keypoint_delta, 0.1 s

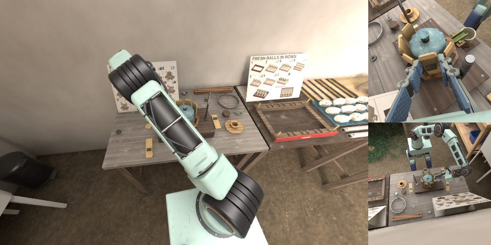R -78 482 529, 69 70 -19, -26 0 -97, 35. Base. Camera 668, 0 78 63, 100 0 0

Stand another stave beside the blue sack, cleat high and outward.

R500511500498500492502500508
